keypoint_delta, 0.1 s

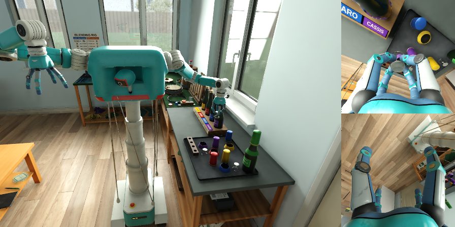R -510 245 744, 0 100 0, 99 0 14, 126, tips 0 -73 123, 72 0 123, 0 72 123, -72 0 123. L 344 566 1180, -1 100 1, 99 1 -11, 15, tips 0 14 122, 15 0 122, 0 -14 122, -16 0 122. Base. Camera 793, 1 44 90, 100 -2 0

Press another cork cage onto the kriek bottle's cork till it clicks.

R500500500t500500500i500500500m500500500r500500500 L489473545494499500503499499t500501500m500499500r500500500 B500500500
